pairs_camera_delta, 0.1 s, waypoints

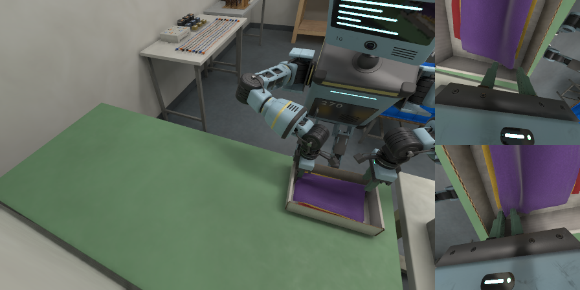R 344 114 853, 5 67 74, -33 71 -62, 14. L 545 136 744, 6 68 73, 33 -70 63, 40. Base. Camera 751, -5 -68 -73

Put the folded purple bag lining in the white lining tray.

R: position x=+1 y=-1 z=+0 rotation rx=-0.3 ry=-0.1 rz=+0.2 | L: grip=+1 | base forward=+0 left=+0 turn_left=+0.0
